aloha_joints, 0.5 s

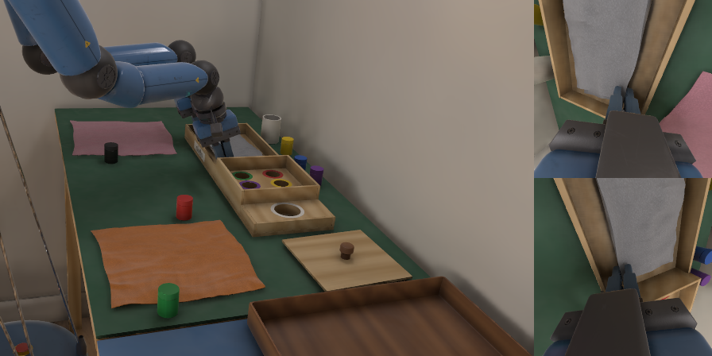R joints -37 26 60 -12 -70 -52, 562 91 18, 34 1 -94, 94 3 34, 9. L joints 10 8 86 3 -75 -99, 558 291 20, 34 1 -94, -94 -3 -34, 9. Torso joints 699. Base. Camera 163 -1177 563, 34 85 -39, 94 -33 11
[0.180, 0.144, 1.509, 0.053, -1.306, -1.721, 0.09, -0.641, 0.458, 1.048, -0.203, -1.227, -0.916, 0.09, 0.699, 0.000, 0.000, 0.000]

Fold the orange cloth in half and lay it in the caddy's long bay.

[0.180, 0.145, 1.510, 0.053, -1.308, -1.722, 0.16, -0.640, 0.462, 1.046, -0.203, -1.228, -0.918, 0.16, 0.699, 0.000, 0.000, 0.000]
